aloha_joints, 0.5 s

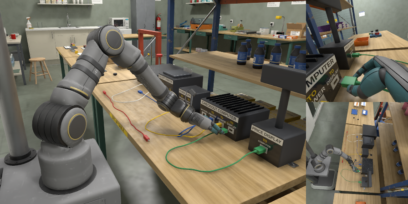R joints -39 41 -25 106 103 -46 22, 583 -2 44, 81 -13 -58, -13 -99 3, 9, tips 12 24 104, 13 53 105, 6 38 52. Torso joints 512. Base. Camera 27 -592 444, 41 84 -35, 90 -44 0
[-0.688, 0.711, -0.430, 1.845, 1.790, -0.795, 0.391, 0.12, 0.012, 0.024, 0.104, 0.013, 0.053, 0.105, 0.006, 0.038, 0.052, 0.512, 0.000, 0.000, 0.000]

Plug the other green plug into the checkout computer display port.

[-0.659, 0.742, -0.410, 1.789, 1.837, -0.791, 0.377, 0.00, 0.013, 0.035, 0.101, 0.015, 0.042, 0.102, 0.006, 0.038, 0.052, 0.512, 0.000, 0.000, 0.000]
